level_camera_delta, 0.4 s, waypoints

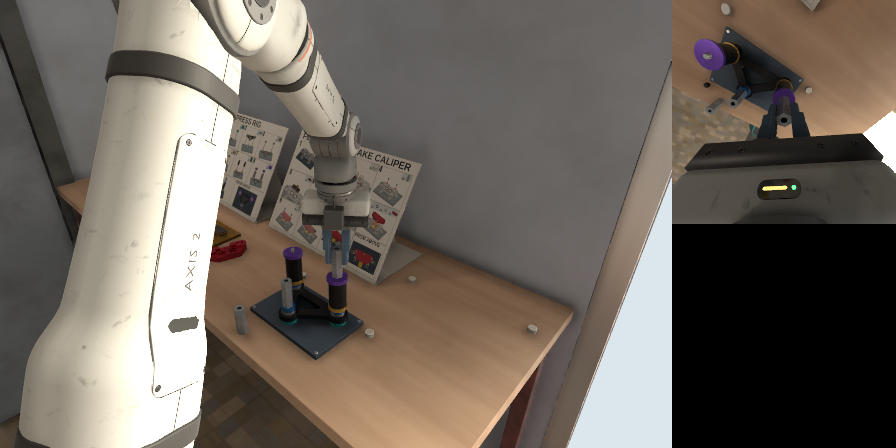R -4 411 646, 0 100 0, 99 0 -11, 18. Base. Camera 571, -1 47 88, 100 1 0

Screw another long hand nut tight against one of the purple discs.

R500499500500496500515 B500500500
